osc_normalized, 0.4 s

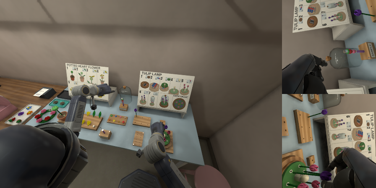R 388 -14 982, 38 -48 -79, 81 59 3, 9, tips 15 29 124, 16 63 126, 7 45 63, -10 43 56, -22 42 51. L 521 449 1055, 46 44 -77, -69 72 0, 72, tips 15 12 123, 16 -105 124, 6 -44 75, -10 -40 66, -22 -39 60. Base. Camera 109 27 1572, 67 22 -71, 32 -95 0

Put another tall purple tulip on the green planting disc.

[0.008, 0.000, -0.013, 0.000, 0.000, 0.000, 1.00, 0.000, 0.000, 0.000, 0.000, 0.000, 0.000, 0.000, 0.000, 0.000, 0.000, 0.000, 0.000, 0.000, 0.000, 0.000, 0.002, 0.002, -0.002, 0.000, 0.000, 0.000, -0.50, 0.000, 0.000, 0.000, 0.000, 0.000, 0.000, 0.000, 0.000, 0.000, 0.000, 0.000, 0.000, 0.000, 0.000, 0.000, 0.000, 0.000, 0.000]
